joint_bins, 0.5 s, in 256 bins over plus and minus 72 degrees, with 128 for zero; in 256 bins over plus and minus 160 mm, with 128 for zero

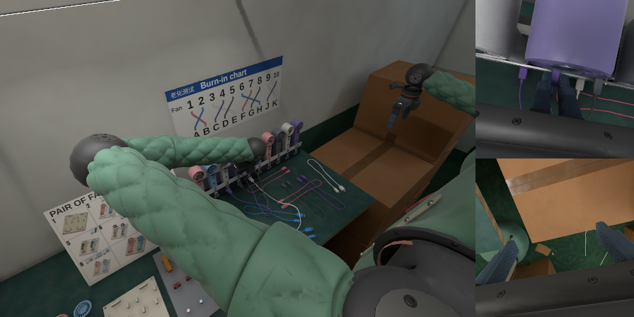R joints -35 63 43 118 72 -104 9, 461 -700 245, 0 0 -100, 0 -100 0, 110. L joints 91 22 -117 108 -129 68 -81, 743 -27 121, 47 3 -88, -1 -100 -4, 11. Torso joints 795. Base. Camera 122 372 842, 64 -40 -66, -57 -82 -5

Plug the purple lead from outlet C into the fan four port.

128 128 128 128 128 128 128 255 129 129 129 131 128 129 129 60 128 128 128 128
